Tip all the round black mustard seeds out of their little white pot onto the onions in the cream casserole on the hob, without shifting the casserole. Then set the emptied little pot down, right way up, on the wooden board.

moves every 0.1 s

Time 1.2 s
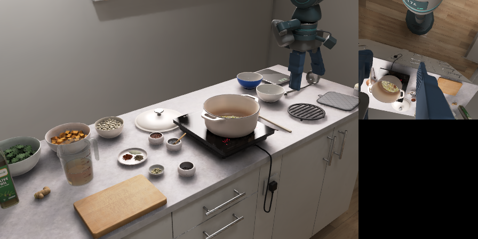C528 R580598473500600500418500442090e646499415

R501499499
R497502500501499501500
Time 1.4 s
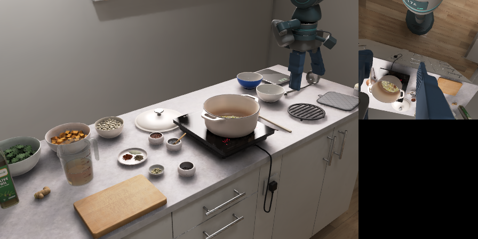C528 R580598473500600500418500442090e646499415

R491507503503498503500
R484513506505496505500
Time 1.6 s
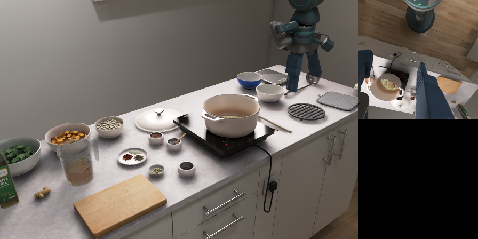C528 R577600474497600503420500441090e645499416

R477518508506495507500
R470523510508494510500
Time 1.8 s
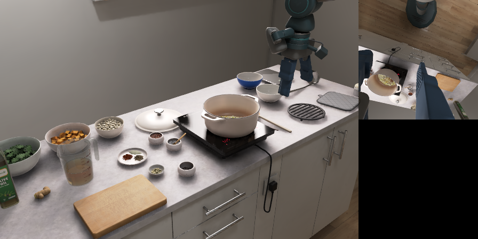C528 R572604476492599507422498437090e643500417

R465528513511493512500
R463529514513492513500
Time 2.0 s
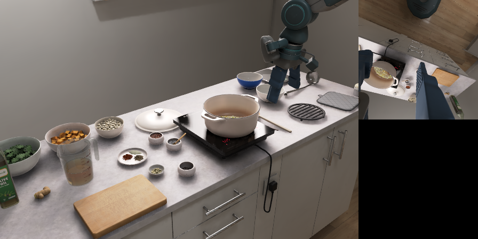C528 R564611479483598514426497433090e640500419

R463529513513492514500
R464529513513492514500
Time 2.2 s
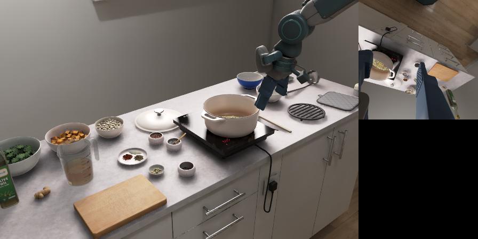C528 R558615481476595519429496430090e636501422

R464529514513493514500
R463530514513493514500
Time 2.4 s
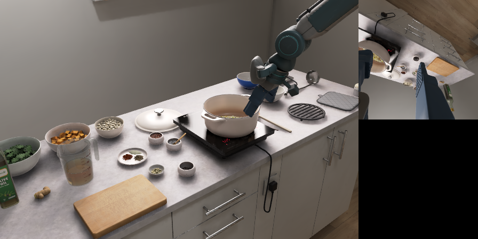C528 R548623484464589527434496425090e631503425

R463532514513493514500
R462534515513494514500
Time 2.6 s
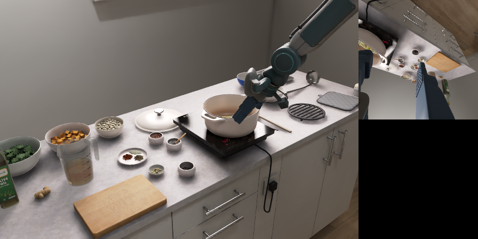C528 R540630487454583532439496421090e624506429

R463535515513495513500
R463536514512495512500
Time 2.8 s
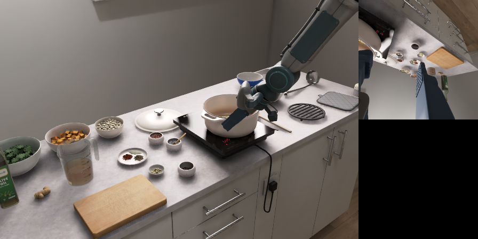C528 R532638490446576537442498419090e615511435

R464538514510496510500
R466540514508497508500
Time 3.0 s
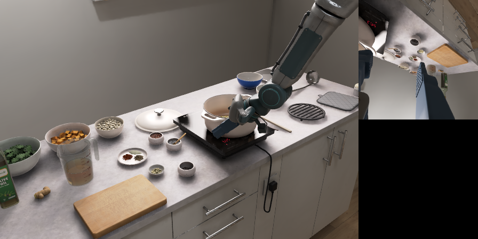C528 R524646493440570539444499417090e605517440

R468540514505498506500
R470541514
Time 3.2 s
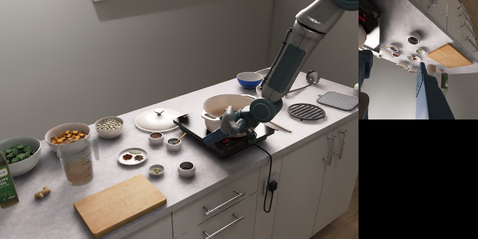C528 R517655496438567540445500416090e596526445

R471543514501499502500
R475543513
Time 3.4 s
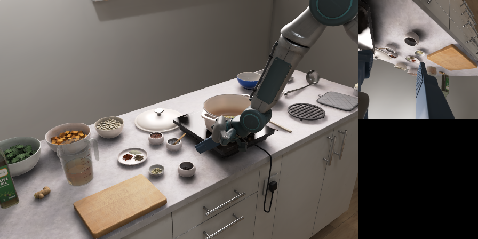C528 R511664499437566540446500416090e589534449

R479540512
R483533510
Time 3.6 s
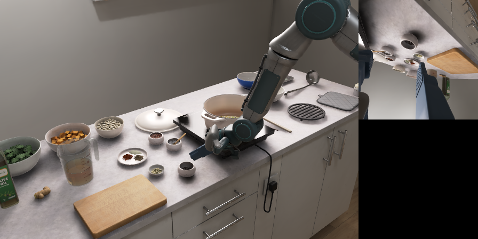C528 R506672501437566540446500416090e583543452

R487528508
R492520506
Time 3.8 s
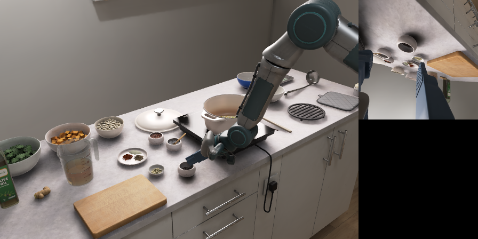C528 R503678503437566540446500416090e580549454

R495514504
R498507502
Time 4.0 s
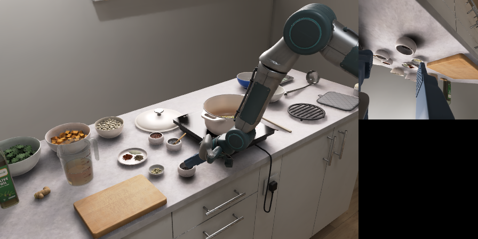C528 R502680504437566540446500416090e578552455

hold
hold
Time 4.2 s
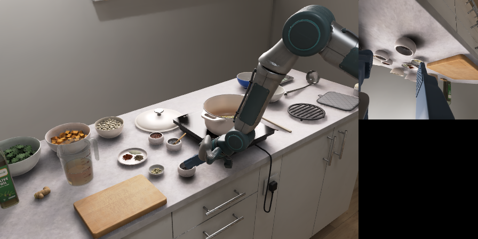C528 R502681504437566540446500416090e578553455

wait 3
R502497500
hold
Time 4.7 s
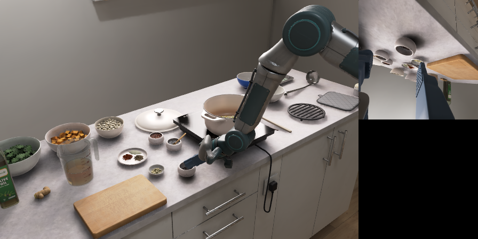C528 R502681504437566540446500416090e578553455

hold
R502498499
hold
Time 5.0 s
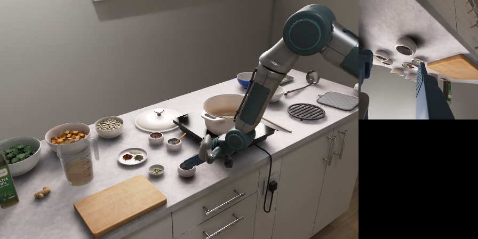C528 R502680504437566540446500416090e578553455

R501500501
R498505506
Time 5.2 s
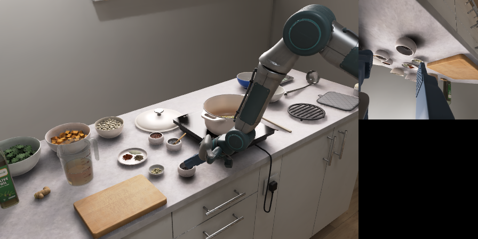C528 R502681504437566540446500416090e578553455

R494512511
R489520513
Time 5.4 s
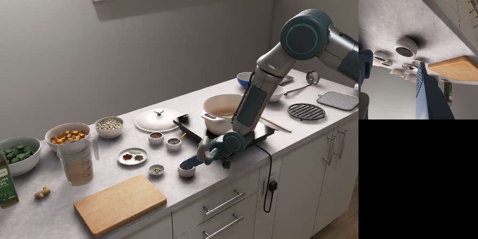C528 R501683506437566540446500416090e577556457

R487525513500501500500
R488524510
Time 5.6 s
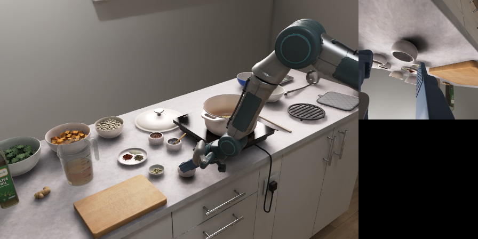C528 R497690509437566541445500416090e575562458

R491520508
R496515506
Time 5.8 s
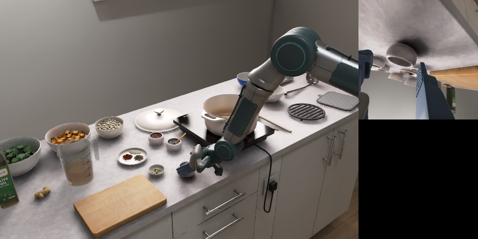C528 R495694511437566541445500416090e573567459

R500511506
R502507504
